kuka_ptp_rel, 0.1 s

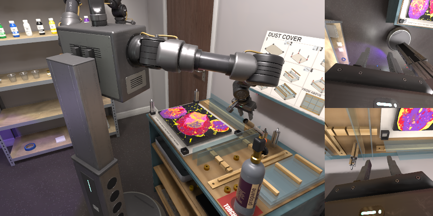R joints 73 74 -100 105 -44 -29 127, 498 -525 1003, 44 -13 -89, 28 96 0, 46. L joints 142 38 -130 119 -67 32 -54, 451 301 1304, 0 0 -100, -60 -80 0, 50. Torso joints 917. Base. Camera -528 -733 1588, 70 53 -48, 58 -81 -3

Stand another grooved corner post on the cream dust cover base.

R: PTP_REL {A1 -0.18, A2 0.43, A3 -0.40, A4 -3.72, A5 1.46, A6 1.40, A7 -0.05}
L: PTP_REL {A1 -0.01, A2 0.02, A3 0.02, A4 0.08, A5 0.02, A6 -0.05, A7 0.07}
